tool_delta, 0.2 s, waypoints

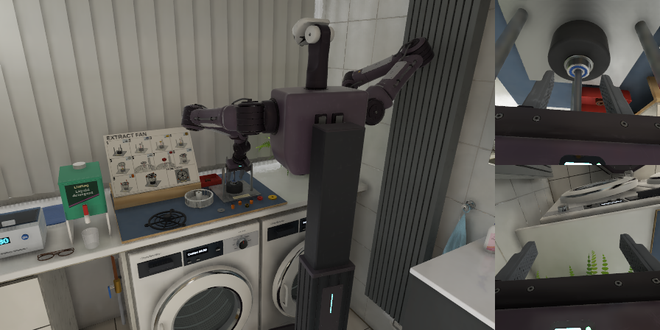R 472 424 1514, 0 100 -1, -93 0 -37, 110. L -68 641 1563, -19 90 38, -89 0 -45, 60. Base. Camera 739, 0 34 94, 100 0 0

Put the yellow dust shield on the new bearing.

R500500500500500500500 L488500468501505503500 B500500500
